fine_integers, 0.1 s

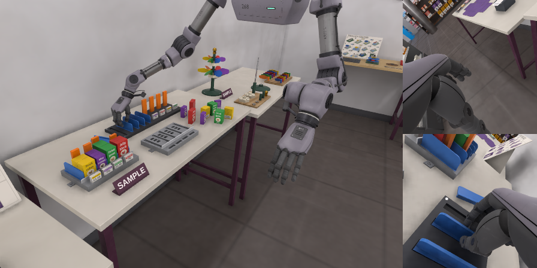R 467 -489 47, 0 0 -100, 99 15 0, 16, tips 15 31 124, 22 62 125, 5 63 125, -11 40 66, -27 37 60. L 487 386 220, 0 0 -100, -100 0 0, 96, tips 15 12 123, 26 -105 124, 5 -106 125, -16 -106 122, -40 -102 103. Base. Camera 1128 608 660, -67 -57 -47, -66 75 4
46663,-48928,4722,-20412,-23817,-16,1623,1490,3121,12404,2181,6225,12535,500,6263,12514,-1130,4003,6593,-2697,3727,5959,48702,38624,21963,-22212,22208,3,9600,1501,1199,12308,2592,-10544,12443,500,-10620,12530,-1612,-10634,12168,-3972,-10203,10318,0,0,0

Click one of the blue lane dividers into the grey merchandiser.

46692,-48953,4400,-20432,-23821,21,1659,1478,3095,12410,2156,6240,12537,500,6279,12521,-1132,4002,6602,-2680,3728,5889,48714,38620,21967,-22219,22213,-10,9600,1500,1195,12310,2592,-10540,12445,500,-10616,12531,-1612,-10634,12168,-3972,-10201,10319,11,-11,0
